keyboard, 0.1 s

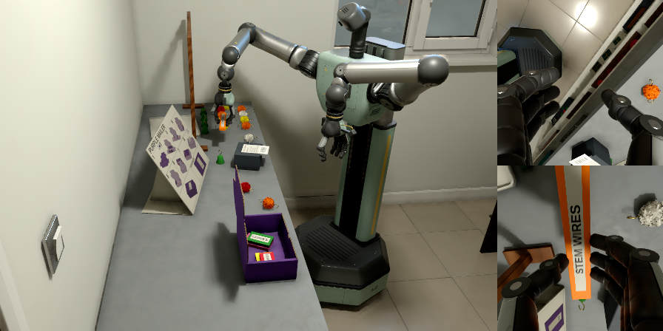R -107 857 1947, -6 100 1, 100 6 5, 23, tips 0 -22 145, 23 19 147, 0 19 147, -23 18 147. L 314 785 1484, 1 100 -1, -80 0 -60, 49, tips 0 34 145, 23 -33 146, 0 -32 146, -23 -32 146. Base. Camera 981, 1 49 87, 100 -1 0

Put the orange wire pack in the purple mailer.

R> d11 s15 e1 l1 x15
